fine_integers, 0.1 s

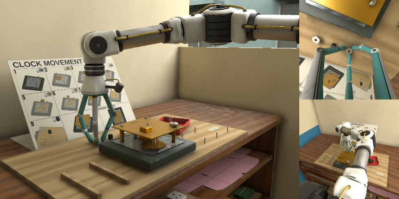R 710 60 25, 0 0 -100, 18 98 0, 22, tips 0 -18 199, 15 8 200, -16 9 199. Base. Camera 31 577 320, 65 -73 -20, -75 -67 0
70964,5988,2468,2896,31265,-6,2248,0,-1766,19940,1484,831,20000,-1592,894,19940,0,0,0

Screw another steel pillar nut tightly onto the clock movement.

70975,5981,2471,2898,31264,-7,607,0,-1666,19940,1384,731,19900,-1232,715,19933,-4,-8,-1
